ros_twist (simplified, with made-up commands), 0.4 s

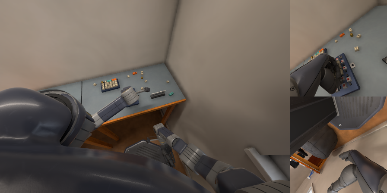R 105 -150 656, -73 -62 27, -19 -19 -96, 96, tips 15 -12 123, 21 106 124, 4 106 125, -13 107 122, -28 104 102. L 404 239 825, 3 0 -100, -75 -66 -2, 0, tips 18 -40 103, 20 -51 104, 7 -44 66, -10 -41 59, -21 -41 54. Base. Camera 90 22 1440, 49 18 -85, 34 -94 0

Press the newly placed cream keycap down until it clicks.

right_twist: {linear: {x: 0.000, y: 0.000, z: 0.000}, angular: {x: 0.00, y: 0.00, z: 0.00}}
right_gripper: {position: 0.096}
right_thumb: {thumb_x: 0.000, thumb_y: 0.000, thumb_z: 0.000}
right_index: {index_x: 0.000, index_y: 0.000, index_z: 0.000}
right_middle: {middle_x: 0.000, middle_y: 0.000, middle_z: 0.000}
right_ring: {ring_x: 0.000, ring_y: 0.000, ring_z: 0.000}
right_little: {little_x: 0.000, little_y: 0.000, little_z: 0.000}
left_twist: {linear: {x: 0.001, y: 0.000, z: 0.011}, angular: {x: 0.00, y: 0.00, z: 0.00}}
left_gripper: {position: 0.000}
left_thumb: {thumb_x: 0.000, thumb_y: 0.003, thumb_z: 0.001}
left_index: {index_x: -0.001, index_y: -0.003, index_z: 0.002}
left_middle: {middle_x: 0.000, middle_y: 0.000, middle_z: -0.004}
left_ring: {ring_x: 0.000, ring_y: -0.001, ring_z: -0.006}
left_little: {little_x: 0.000, little_y: -0.001, little_z: -0.002}
cmd_vel: {linear: {x: 0.000, y: 0.000}, angular: {z: 0.000}}
